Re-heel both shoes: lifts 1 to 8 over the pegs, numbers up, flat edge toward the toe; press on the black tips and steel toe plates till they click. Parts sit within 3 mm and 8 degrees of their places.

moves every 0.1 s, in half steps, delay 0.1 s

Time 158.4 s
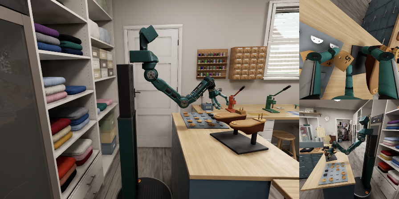C512 R647579557546583469486472405062t500461654i540523652m471517652e567568556

R522458409498574500500
R523456405498572500500
R522454400498566498500
R522456402500558498500
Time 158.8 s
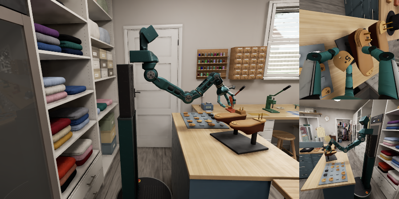C512 R651569534520583448435472430062t500461654i540523652m471517652e575558553

R520462410500548500500
R517472426500536500500
R510484457498518500500
hold
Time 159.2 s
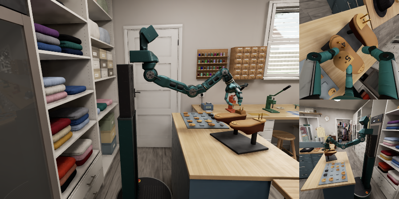C512 R655562518503583445417472452062t500461654i540523652m471517652e582544547

R500500502
hold
hold
hold
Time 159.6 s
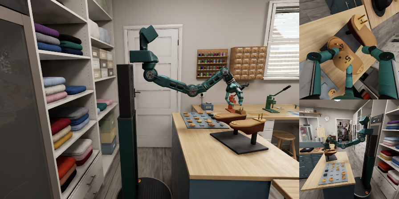C512 R655562516502583444416472454062t500461654i540523652m471517652e582543546

R515502489503502495500
R529506482506502491500
R534508477507502489500
R531508478507500489500
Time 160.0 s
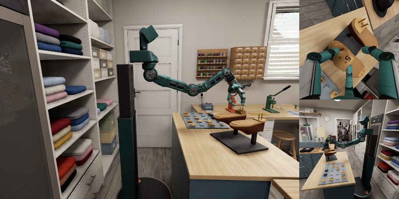C512 R658562515505584446414475455062t500461654i540523652m471517652e583542544

R520506486
R507508495
R500510500
R500510502
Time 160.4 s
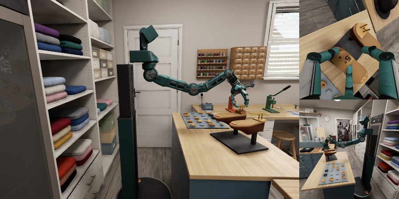C512 R662564512508585448413481454062t500461654i540523652m471517652e583540542

R500510502
R500510500
R500508500
hold
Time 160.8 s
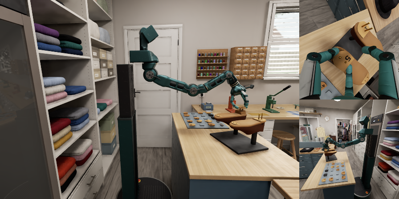C512 R662566512509585448413481454062t500461654i540523652m471517652e583541542

R500500500
hold
R500502500
R500512500
R500524500
R500526500
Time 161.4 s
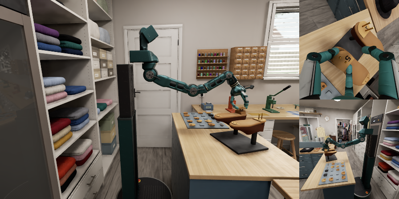C512 R662568512509585448413481454062t500461654i540523652m471517652e582542542

R500518500
hold
hold
R500502500t500490500i494496500m491505500
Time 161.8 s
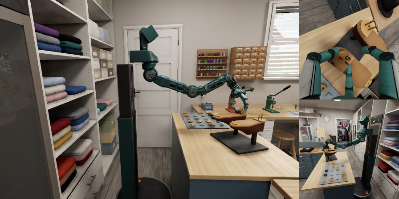C512 R662571512509585448413481454062t500461654i540523652m471516652e582544542

Rt500484499m488507500
Rt500480498
Rt500491499m491505500
Rt500505500m499501500
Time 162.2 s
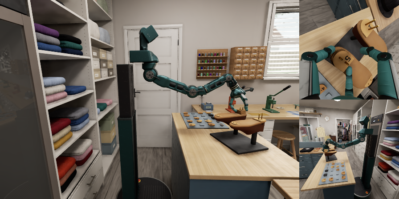C512 R662572512509585448413481454074t500447653i535520653m462522652e581544542

Rt500511501m502499501
Rt500510500m503498501
hold
Rm502499500
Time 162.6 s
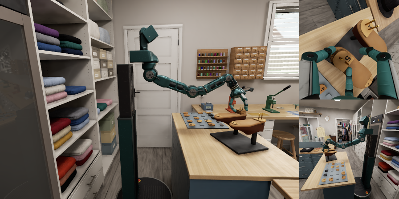C512 R662571512509585448413481454071t500453653i534520653m461522652e581544542

Rt500501500
Rt500501500
hold
R500494500
R499468504
R497446514500498500500
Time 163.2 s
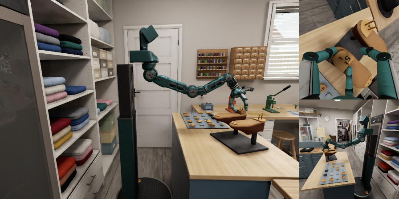C512 R662571512508585448413481454068t500455653i534520653m463521652e582544542

R489464549500492500500
R481502586498486500500
R478528608498482502500
R480534610498480502500
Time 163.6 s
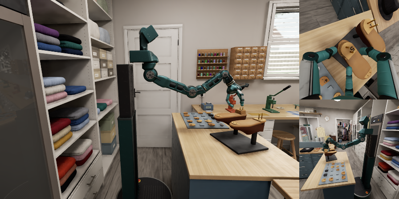C512 R660566524513585448417481448068t500455653i534520653m463521652e581546547

R478536606498476502500
R479538604500474502500
R477538603500472502500
R477536603498472502500
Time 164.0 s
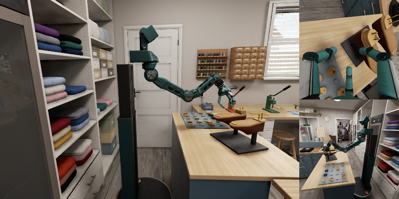C512 R656573547521584450427479434068t500455653i534520653m463521652e576556558

R478536606498470502500
R478536606498470502500
R478538606498468502500
R479536604498468502500
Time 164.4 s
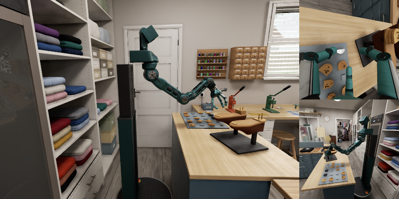C512 R651581569531583454444477421068t500455653i534520653m463521652e570563568

R479536602500468502500
R477536603500468502500
R479536604498468502500
R479536604498468502500
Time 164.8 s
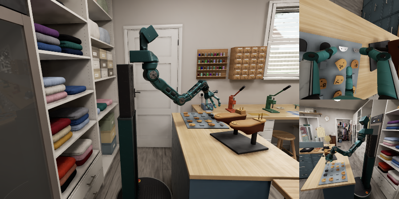C512 R647589591540583461464475410068t500455653i534520653m463521652e564568576

R479536604498470502500
R479536604500472502500
R479534604500472502500
R479534604500474502500
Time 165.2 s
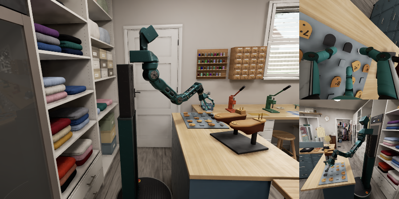C512 R643596614547583469484473405068t500455653i534520653m463521652e560568584

R479536604500476500500
R479534602500478500500
R482530592500482500500
R485524575500488500500
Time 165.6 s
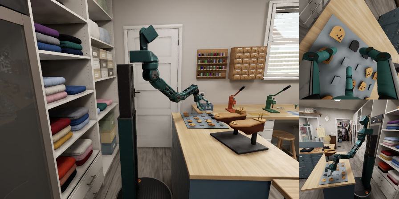C512 R639604635551583476500472404068t500455653i534520653m463521652e558565593

R490516543
hold
hold
hold
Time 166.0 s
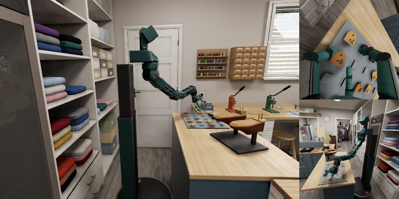C512 R637606644552583478504472404068t500455653i534520653m463521652e557561598

hold
R496526499
R494548501500502500500
R494548501
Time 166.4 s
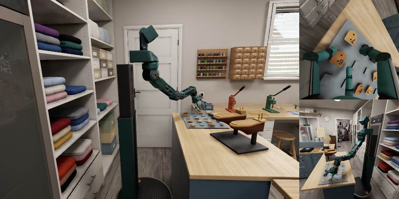C512 R637610643551583478504472404068t500455653i534520653m463521652e557562597

R498528500500502500500
R500514500
R500504500
hold
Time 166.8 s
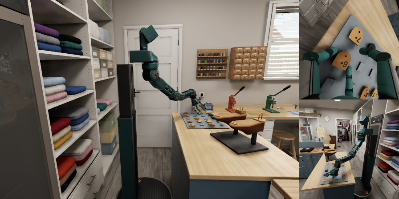C512 R636615643551583477502472404067t500456652i534520653m463521652e556563597

Rt500499500
Rt500501500m507496500
Rt500514500
hold
hold
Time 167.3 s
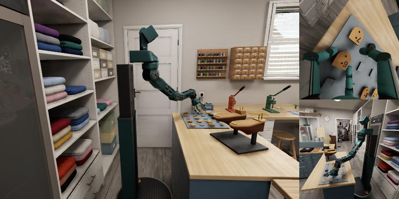C512 R636615643551583477503472404062t500459652i534520653m467519652e556563597

Rm503498500
Rt500505499m506496499
Rm509495498
Rm512493497
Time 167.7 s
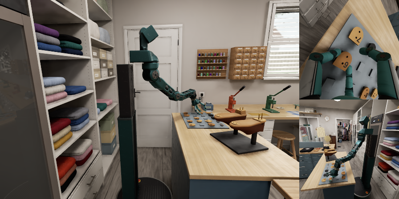C512 R636615643551583477503472404057t500467653i534520653m467519653e556563597

Rm514492496
Rm515491495
hold
hold
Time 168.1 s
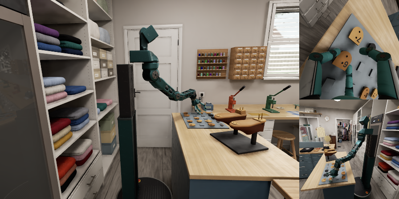C512 R636616643551583477503472404056t500465654i534520653m470517653e556563597

R503472488
R506446473
R511440441500498500500
R516452411500496500500
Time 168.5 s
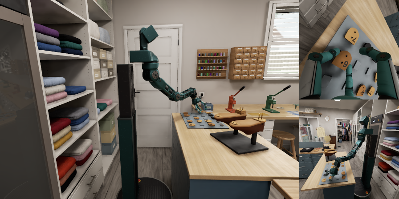C512 R637610641551583477503472404056t500463654i534520653m471517652e556564596

R520458394500496500500
R520458392500496502500
R520460394500494502500
R521460396498494500500
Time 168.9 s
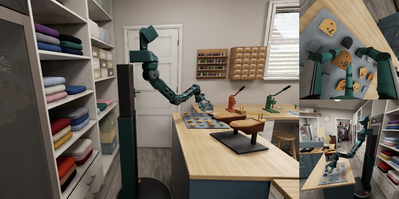C512 R640600621552583479506472404056t500463654i534520653m471517652e557570585

R521460396498494500500
R519460396500494502500
R520460394500494502500
R522460394498494500500
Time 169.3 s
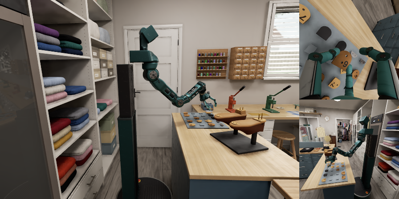C512 R644592599553583482511472405056t500463654i534520653m471517652e561571573

R521460396498494500500
R519460398500494500500
R519458396500494500500
R523456395500494498500
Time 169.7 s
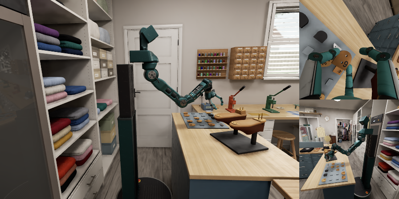C512 R648583577554583484515472405056t500463654i534520653m471517652e566569562

R530456400501496496500
R536454403502498492500
R537452406502498490500
R534452403502498490500
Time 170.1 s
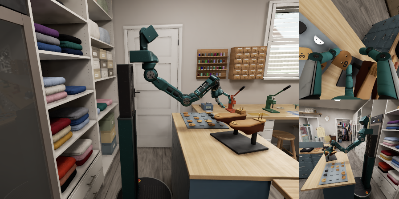C512 R655574555557581487518472406056t500463654i534520653m471517652e572562549

R532454401500498492500
R529456398
R525460397498498498500
R521468396496496499500
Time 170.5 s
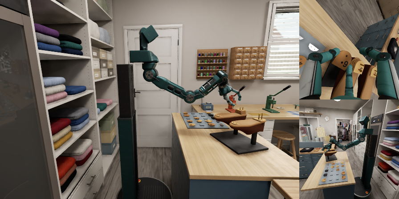C512 R662564534561578488518472406056t500463654i534520653m471517652e577552537

R514482392495494503500
R504494390496492507500
R492506406497490512500
R485512429499488514500
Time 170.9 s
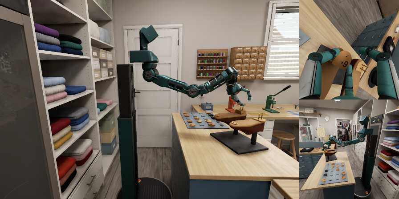C512 R665560512560579489523470407056t500463654i534520653m471517652e579538523

R486510462498492510500
R494504489499496504500
R499502504500500502500
hold
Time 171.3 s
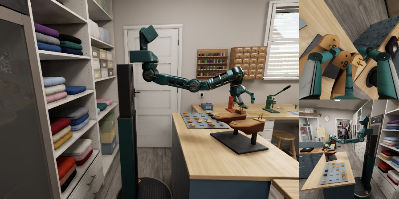C512 R662562502555583492530472409056t500463654i534520653m471517652e579529517

hold
R505504522502496498500
R513506544506492499500
R516508557508490500500
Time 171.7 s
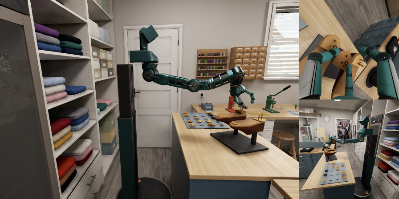C512 R662562504555583493531472409056t500463654i534520653m471517652e579530518

R515506553506490499500
R509508535
R501508513
R498508500
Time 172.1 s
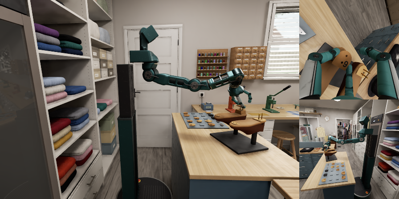C512 R665564514556583500537476410056t500463654i534520653m471517652e581529522

R498508498
R500510498
R500512500
hold
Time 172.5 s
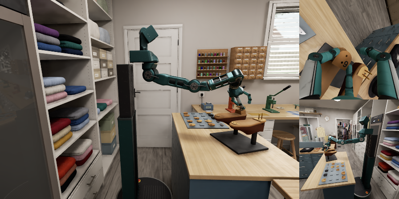C512 R665565514556583500536476410056t500463654i534520653m471517652e580531522

R500502500
hold
hold
R500508500
R500516500
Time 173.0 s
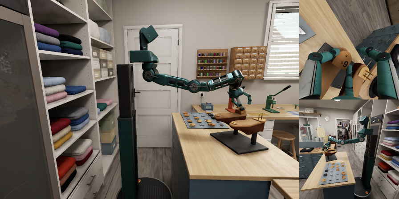C512 R665567514556583500536476410056t500463654i534520653m471517652e580531522

R500518500
R500514500
hold
Rm498501501
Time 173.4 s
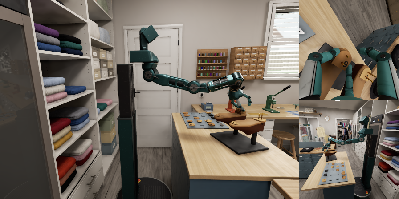C512 R665570514556583500536476410056t500463654i534520653m471517652e580533522

R500504500m496502501
Rm496503501
hold
Rt500488500i506503500m494504500
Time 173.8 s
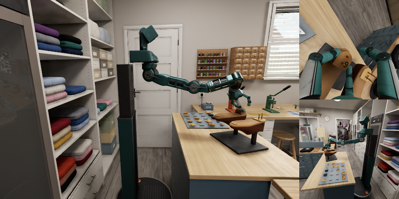C512 R665570515556583500537476410058t500466653i534520653m467519653e580533522

Rt500476500m493504500
Rt500472501m493504500
Rt500477498m499500500
R500498502500498500500t500495499m502499500
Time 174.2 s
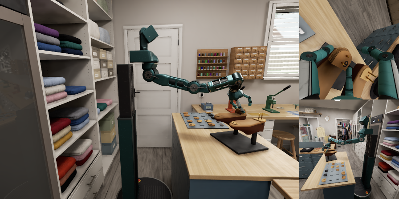C512 R665570514555583500536476410083t500442654i539523652m460523653e580533522

R500498502t500504499
Rt500508500
Rm501499499
hold
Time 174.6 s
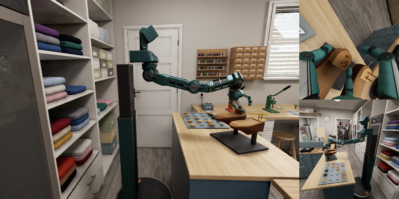C512 R665570514556583501537476410081t500443653i540523652m462522653e580532522

hold
hold
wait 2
R503470507
R506442518501496496500
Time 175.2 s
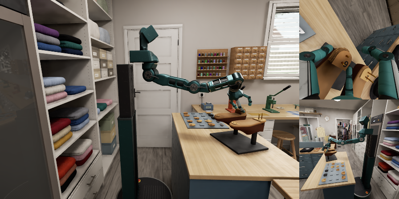C512 R665570514555583501537476410079t500444653i540523652m463521652e580532522

R517440551500488490500
R524464585502480484500
R525488608500472480500
R518504611500466480500
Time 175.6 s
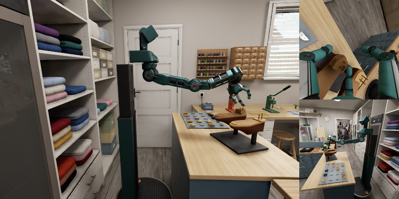C512 R668560524561579506542474413079t500444653i540523652m463521652e582531526

R514510612500462480500
R508510610499460477500
R502510609497458475500
R496510612495456474500
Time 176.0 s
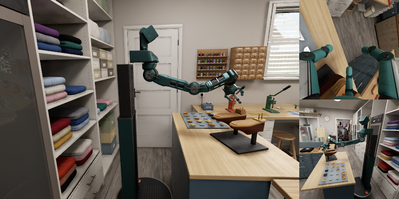C512 R672561548568569522559466427079t500444653i540523652m463521652e583538536

R492512611490452469500
R488516608485448466500
R487522595477444464500
R485526579471444463500
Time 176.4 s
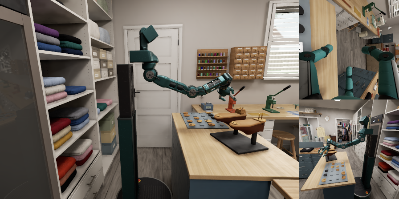C512 R671563569571558540570450449079t500444653i540523652m463521652e581546545

R481532557465444464500
R481538541460446467500
R480542524456448470500
R479544510453448473500
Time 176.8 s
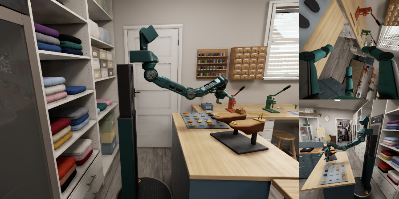C512 R667568585566551556566425491079t500444653i540523652m463521652e579550553

R476546497449448479500
R472548488446450484500
R468548479445450490500
R466544470446448494500
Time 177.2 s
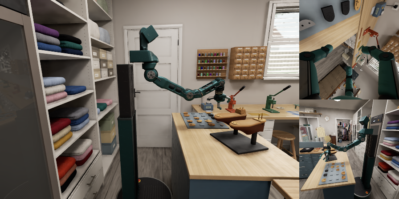C512 R662580586551563558542422546079t500444653i540523652m463521652e578553557

R461542463445448500500
R458540458445450506500
R453536455446450513500
R449530454447450517500
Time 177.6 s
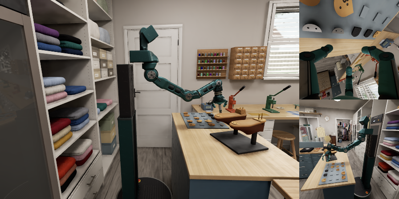C512 R653589578532583545516448584079t500444653i540523652m463521652e576556561

R444524457448450521500
R439518460449450526500
R435514469454448531500
R433510479457446536500
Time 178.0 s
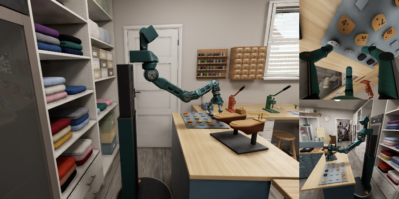C512 R641595568506598518487483598079t500444653i540523652m463521652e574559565

R431510495463446539500
R430510511469444540500
R430516529476442542500
R428520546480440543500
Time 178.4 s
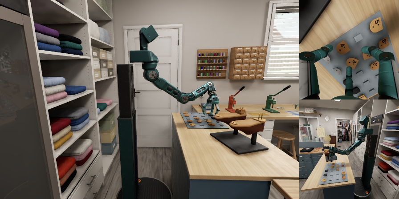C512 R626597565479597488452501588079t500444653i540523652m463521652e569563571

R429528560487438540500
R431534569492438537500
R450538569494440525500
R472534561495448513500
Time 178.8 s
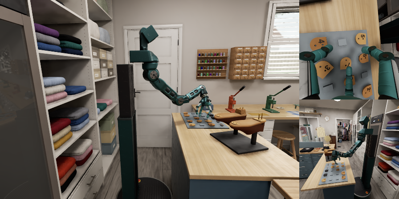C512 R611603576463586464420490558079t500444653i540523652m463521652e560570580

R489522539499470506500
hold
hold
hold
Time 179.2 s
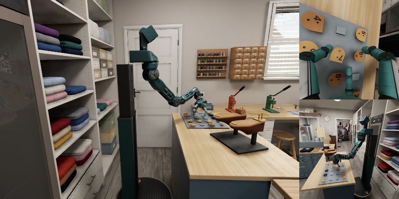C512 R607607584468582453408485537079t500444653i540523652m463521652e554573585

hold
hold
Rm511494501
R500500500500498500500
